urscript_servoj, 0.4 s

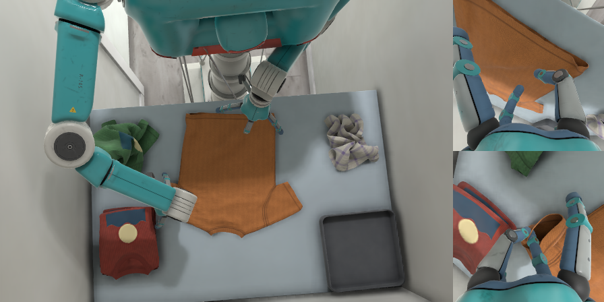R joints 68 34 -95 75 74 -81 -16, 459 -259 839, -9 -37 -93, 21 90 -38, 0, tips 0 -3 123, 76 0 122, 0 3 127, -75 0 122. L joints -8 -4 -47 122 -11 -97 14, 264 23 877, 30 -21 -93, -85 37 -36, 28, tips 0 21 123, 96 0 109, 0 -21 123, -96 0 108. Torso joints 552. Base. Camera 476 -67 1932, -13 1 -99, 11 99 0
servoj([1.1875, 0.5947, -1.6532, 1.3150, 1.2896, -1.4063, -0.2867]) # right
rq_move(255) # right
set_thumb([0.000, -0.003, 0.123]) # right
set_index([0.076, 0.000, 0.122]) # right
set_middle([0.000, 0.003, 0.127]) # right
set_ring([-0.075, 0.000, 0.122]) # right
servoj([-0.1453, -0.0701, -0.8155, 2.1318, -0.1970, -1.6995, 0.2451]) # left
rq_move(198) # left
set_thumb([0.000, 0.021, 0.123]) # left
set_index([0.096, 0.000, 0.109]) # left
set_middle([0.000, -0.021, 0.123]) # left
set_ring([-0.096, 0.000, 0.108]) # left
set_torso([0.552])
set_base([0.000, 0.000, 0.0000])

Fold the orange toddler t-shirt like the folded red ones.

servoj([1.2071, 0.4868, -1.6412, 1.1714, 1.2903, -1.4078, -0.3864]) # right
set_thumb([0.000, 0.030, 0.091]) # right
set_middle([0.000, -0.048, 0.068]) # right
servoj([-0.1615, -0.0619, -0.7939, 2.1494, -0.2214, -1.6961, 0.2716]) # left
rq_move(197) # left
set_thumb([0.000, 0.021, 0.124]) # left
set_index([0.096, 0.000, 0.108]) # left
set_middle([0.000, -0.020, 0.123]) # left
set_base([-0.006, 0.004, -0.0660])
